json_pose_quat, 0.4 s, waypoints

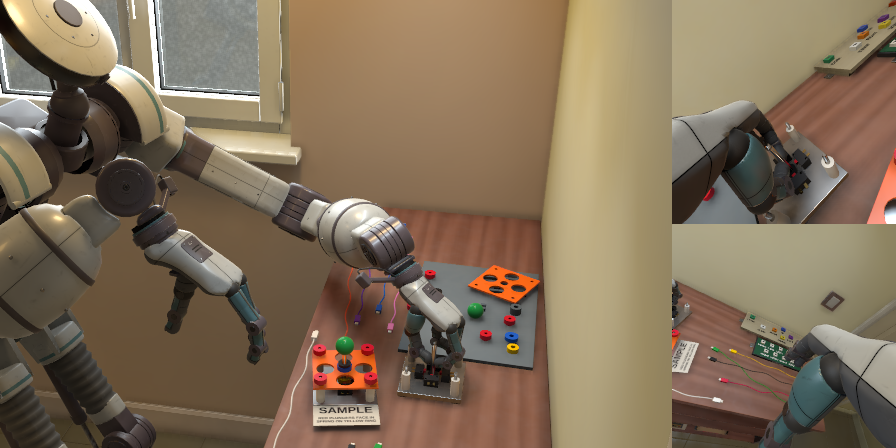R 618 -331 319, 0 0 -100, 100 0 0, 119, tips 21 -14 152, 30 130 154, 6 130 155. L 829 112 39, 7 -9 -99, -99 10 -7, 0, tips 24 -45 133, 27 -69 136, 9 -55 79. Base. Camera 1216 -1279 1059, -35 82 -45, 92 40 1
{"right": {"position": [0.618, -0.331, 0.319], "rotation": [0.000, 0.707, 0.707, 0.000], "gripper": 0.119, "thumb": [0.021, -0.014, 0.152], "index": [0.030, 0.130, 0.154], "middle": [0.006, 0.130, 0.155]}, "left": {"position": [0.829, 0.112, 0.039], "rotation": [0.005, 0.668, -0.742, 0.055], "gripper": 0.000, "thumb": [0.024, -0.045, 0.133], "index": [0.027, -0.069, 0.136], "middle": [0.009, -0.055, 0.079]}, "base": [0.000, 0.000, 0.000]}

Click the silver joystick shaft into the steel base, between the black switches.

{"left": {"position": [0.830, 0.112, 0.034], "gripper": 0.001, "thumb": [0.025, -0.050, 0.131], "index": [0.028, -0.064, 0.133]}}
